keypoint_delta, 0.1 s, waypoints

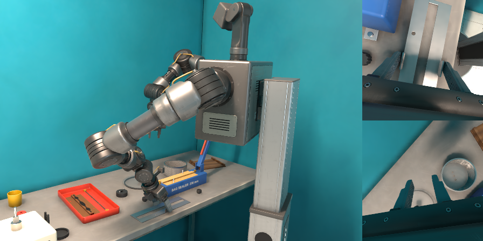R -132 427 1679, -9 86 50, 99 0 16, 38. L -59 639 1284, 36 87 34, 70 0 -72, 87. Base. Camera 656, 1 20 98, 100 -4 0

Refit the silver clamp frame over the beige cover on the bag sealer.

R500500500500500501500500500 L500499500487501512512501487 B500500500
